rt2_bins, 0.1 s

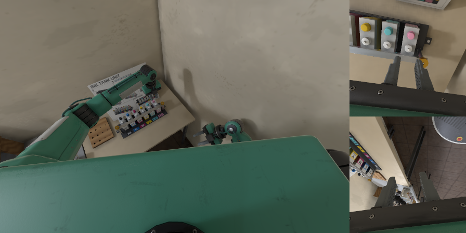R 315 -160 184, 4 67 -74, -82 -40 -41, 44. L 647 83 179, 0 1 -100, 47 -88 -1, 27. Base. Head -6 61. Camera 120 -8 825, 49 -5 -87, -11 -99 0

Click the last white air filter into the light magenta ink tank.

0 128 128 128 128 128 128 154 127 128 134 128 128 128 193 128 128 128 128 128
